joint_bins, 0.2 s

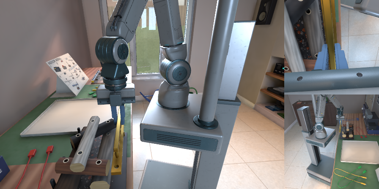R joints -26 9 39 134 -9 39 142, 215 296 184, 0 0 -100, -94 -33 0, 12. Torso joints 513. Base. Camera 30 674 461, 24 -88 -41, -97 -26 -2

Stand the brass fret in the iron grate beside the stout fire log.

119 139 125 126 117 122 143 0 128 128 128 128
